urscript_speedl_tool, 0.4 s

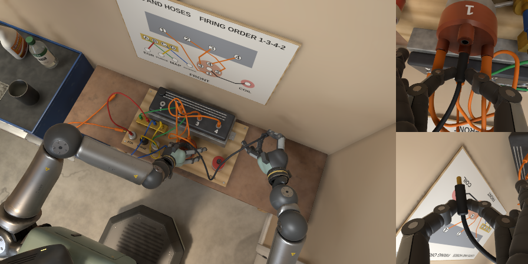R 227 906 265, -4 42 91, -69 64 -33, 7, tips 0 -13 143, 23 78 145, 0 11 145, -23 78 145. L -59 1152 293, 35 73 59, -90 9 43, 7, tips 0 11 142, 23 -77 145, 0 -13 146, -23 -86 142. Base. Camera 1309, 0 96 29, 100 0 0

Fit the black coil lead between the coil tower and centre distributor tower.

speedl(in_tool([0.000, 0.000, 0.000, 0.00, 0.00, 0.00]), a=5) # right
rq_move(255) # right
set_thumb([0.000, 0.000, 0.000]) # right
set_index([0.000, 0.000, 0.000]) # right
set_middle([0.000, 0.000, 0.000]) # right
set_ring([0.000, 0.000, 0.000]) # right
speedl(in_tool([0.000, 0.000, 0.000, 0.00, 0.00, 0.00]), a=5) # left
rq_move(238) # left
set_thumb([0.000, 0.067, 0.038]) # left
set_index([0.000, 0.000, 0.000]) # left
set_middle([0.000, -0.098, 0.070]) # left
set_ring([0.000, 0.000, 0.000]) # left
set_base([0.000, 0.000, 0.000])
